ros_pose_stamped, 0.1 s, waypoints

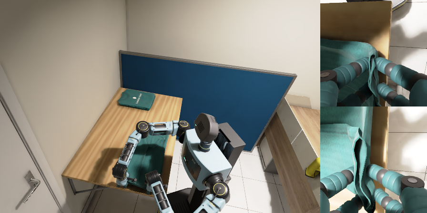R 511 -101 66, -11 -20 -97, 49 84 -23, 0, tips 18 -18 130, 19 -1 129, -19 6 132, -19 -10 132. L 346 -10 66, -12 -21 -97, 49 84 -24, 1, tips 19 8 130, 19 -9 131, -19 -5 131, -19 11 130. Base. Camera 601 580 1259, -30 -72 -62, -94 33 8
right_pose: {position: {x: 0.5114, y: -0.1015, z: 0.0656}, orientation: {x: -0.257, y: -0.959, z: 0.114, w: 0.029}}
right_gripper: {position: 0.0004}
right_thumb: {thumb_x: 0.0185, thumb_y: -0.0180, thumb_z: 0.1296}
right_index: {index_x: 0.0186, index_y: -0.0015, index_z: 0.1293}
right_middle: {middle_x: -0.0186, middle_y: 0.0060, middle_z: 0.1323}
right_ring: {ring_x: -0.0186, ring_y: -0.0102, ring_z: 0.1317}
left_pose: {position: {x: 0.3457, y: -0.0097, z: 0.0661}, orientation: {x: -0.258, y: -0.959, z: 0.116, w: 0.031}}
left_gripper: {position: 0.0009}
left_thumb: {thumb_x: 0.0186, thumb_y: 0.0077, thumb_z: 0.1304}
left_index: {index_x: 0.0186, index_y: -0.0094, index_z: 0.1308}
left_middle: {middle_x: -0.0186, middle_y: -0.0052, middle_z: 0.1310}
left_ring: {ring_x: -0.0186, ring_y: 0.0115, ring_z: 0.1299}
base: {forward: 0.0000, left: 0.0000, turn_left: 0.000}

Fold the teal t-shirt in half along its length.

right_pose: {position: {x: 0.5049, y: -0.1150, z: 0.0901}, orientation: {x: -0.259, y: -0.963, z: 0.071, w: 0.017}}
right_gripper: {position: 0.0000}
right_thumb: {thumb_x: 0.0185, thumb_y: 0.0088, thumb_z: 0.1152}
right_index: {index_x: 0.0186, index_y: -0.0377, index_z: 0.0956}
right_middle: {middle_x: -0.0186, middle_y: -0.0373, middle_z: 0.0935}
right_ring: {ring_x: -0.0186, ring_y: 0.0337, ring_z: 0.0961}
left_pose: {position: {x: 0.3383, y: -0.0230, z: 0.0909}, orientation: {x: -0.259, y: -0.963, z: 0.069, w: 0.020}}
left_gripper: {position: 0.0000}
left_thumb: {thumb_x: 0.0187, thumb_y: -0.0209, thumb_z: 0.1116}
left_index: {index_x: 0.0186, index_y: 0.0311, index_z: 0.0980}
left_middle: {middle_x: -0.0186, middle_y: 0.0344, middle_z: 0.0962}
left_ring: {ring_x: -0.0186, ring_y: -0.0270, ring_z: 0.1001}
base: {forward: -0.0002, left: 0.0002, turn_left: 0.001}
